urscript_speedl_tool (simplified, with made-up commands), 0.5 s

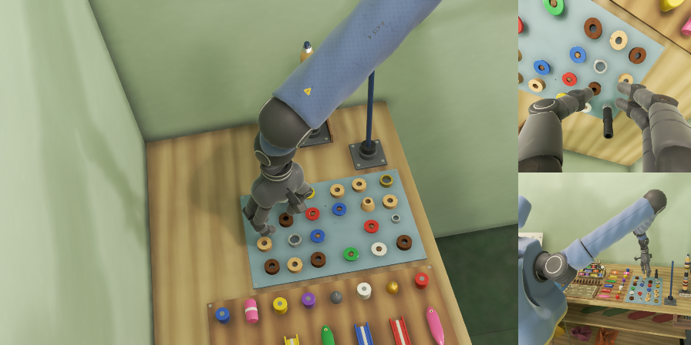R -79 1145 737, -5 100 8, -86 0 -51, 38, tips 0 -31 176, 15 30 178, -15 29 178. Base. Camera 1220, -9 80 60, 99 11 0

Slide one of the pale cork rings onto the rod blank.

speedl(in_tool([0.010, 0.076, 0.046, 0.00, 0.17, -0.15]), a=5)
rq_move(192)
set_thumb([0.000, 0.000, 0.000])
set_index([0.000, 0.000, 0.000])
set_middle([0.000, 0.000, 0.000])
set_base([0.000, 0.000, 0.000])
